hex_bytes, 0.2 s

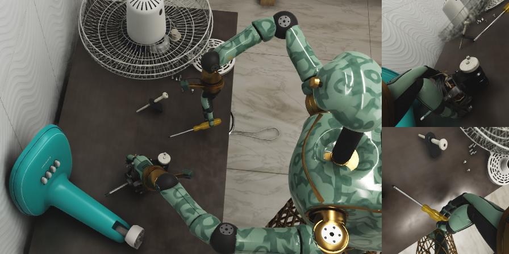R 99 1542 913, 14 63 -76, -5 77 63, 10, tips 11 26 104, 19 49 106, 4 50 105. L -87 1567 762, -12 99 12, 61 17 -78, 71, tips 4 1 103, 19 -84 106, 4 -81 105. Camera 1615, 3 86 50, 100 -3 0

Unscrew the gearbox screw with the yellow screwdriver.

7F17C78127058E3934FE581580C8008008008008008008008008008008008008004E8800800800800800800800800800
